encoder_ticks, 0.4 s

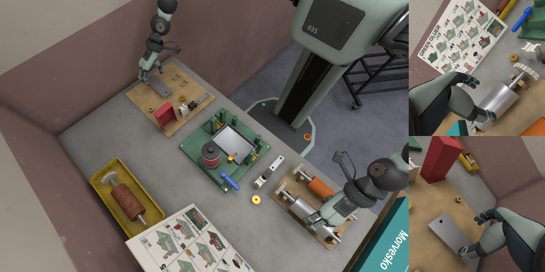R joints 134 38 -5 93 0 -2 -39, 557 -415 77, 1 -1 -100, 100 0 1, 63, tips 13 1 104, 20 77 105, 5 78 105, -9 34 55. L joints 139 46 16 108 24 8 -39, 539 325 105, 2 0 -100, -100 1 -2, 66, tips 13 0 105, 20 -78 106, 6 -79 105, -8 -34 55. Torso joints 695. Base. Camera 779 166 715, -26 -34 -90, -72 69 -5
3578,2486,1992,3110,2044,2030,1600,63,13,1,104,20,77,105,5,78,105,-9,34,55,3631,2566,2229,3276,2315,2143,1602,66,13,0,105,20,-78,106,6,-79,105,-8,-34,55,695,0,0,2048

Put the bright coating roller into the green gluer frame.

3578,2486,1992,3110,2044,2030,1600,63,13,1,105,20,77,105,5,77,105,-9,34,55,3617,2567,2228,3274,2306,2153,1600,66,13,-1,105,20,-78,106,6,-79,105,-8,-34,55,695,0,0,2048
